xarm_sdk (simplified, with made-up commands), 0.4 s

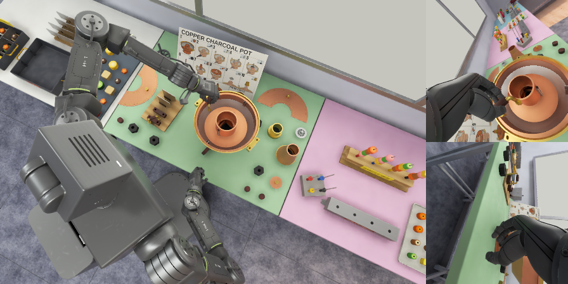R 283 -30 51, 67 -8 -74, 15 99 3, 28, tips 13 19 105, 20 60 106, 5 60 106, -8 34 55, -18 33 50. L 477 166 282, 0 1 -100, -79 61 1, 10, tips 12 -27 104, 20 -49 106, 6 -49 105, -8 -35 47, -19 -35 43. Base. Camera 221 -183 1228, 16 21 -96, 78 -62 0
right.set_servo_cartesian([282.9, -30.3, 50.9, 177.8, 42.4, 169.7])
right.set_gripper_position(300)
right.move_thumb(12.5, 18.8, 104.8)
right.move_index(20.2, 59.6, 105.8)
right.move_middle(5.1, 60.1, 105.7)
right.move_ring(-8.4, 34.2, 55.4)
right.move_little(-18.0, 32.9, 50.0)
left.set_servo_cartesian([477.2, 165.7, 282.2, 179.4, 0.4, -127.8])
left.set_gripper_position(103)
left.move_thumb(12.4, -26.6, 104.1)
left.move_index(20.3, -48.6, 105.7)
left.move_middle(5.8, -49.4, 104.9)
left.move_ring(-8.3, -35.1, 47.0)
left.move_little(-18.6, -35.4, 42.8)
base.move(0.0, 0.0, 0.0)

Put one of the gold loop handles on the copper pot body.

right.set_servo_cartesian([283.0, -30.7, 50.8, 177.8, 42.3, 169.7])
right.set_gripper_position(305)
right.move_thumb(12.7, 18.9, 104.9)
right.move_index(20.2, 60.4, 105.8)
right.move_middle(5.1, 60.2, 105.7)
right.move_ring(-8.4, 34.2, 55.5)
right.move_little(-17.8, 32.9, 50.0)
left.set_servo_cartesian([515.9, 52.9, 272.5, 179.5, 0.4, -148.4])
left.set_gripper_position(0)
left.move_thumb(14.8, -48.4, 96.1)
left.move_index(17.9, -37.1, 101.3)
left.move_middle(4.8, -39.6, 99.8)
left.move_ring(-8.3, -35.2, 46.8)
left.move_little(-18.3, -35.5, 42.9)
base.move(0.0, -0.1, 0.0)
